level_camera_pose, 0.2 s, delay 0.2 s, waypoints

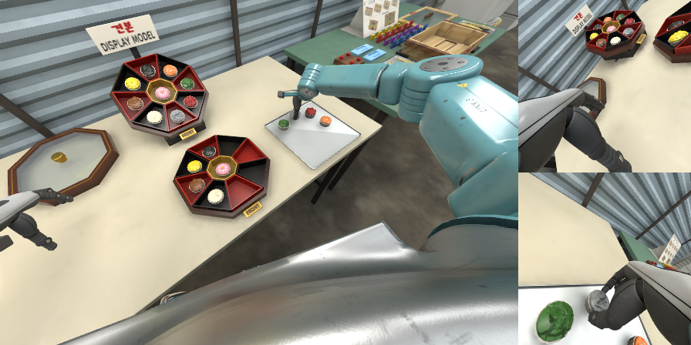R 148 488 608, 0 100 0, 12 0 99, 25, tips 15 19 124, 15 74 125, 7 44 66. L -482 427 136, 0 100 0, 27 0 -96, 96, tips 15 12 123, 21 -105 124, 4 -105 125. Base. Head -19 57. Camera 529, 0 84 54, 100 0 0
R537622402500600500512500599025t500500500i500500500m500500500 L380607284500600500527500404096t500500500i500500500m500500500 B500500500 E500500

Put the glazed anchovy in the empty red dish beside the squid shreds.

R533610395500600500502500600011t500510499i501490499m500500497 Li500499500 E501500
